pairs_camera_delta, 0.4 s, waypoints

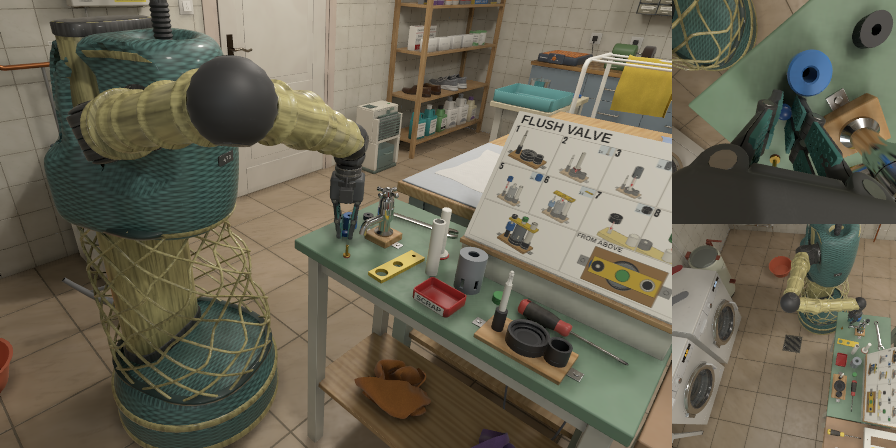R 24 11 1143, -4 87 48, 99 8 -7, 15. Camera 587, 3 -87 -48

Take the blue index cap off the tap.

position x=+0 y=+5 z=+3 rotation rx=+0.0 ry=+0.0 rz=+0.3 grip=-15
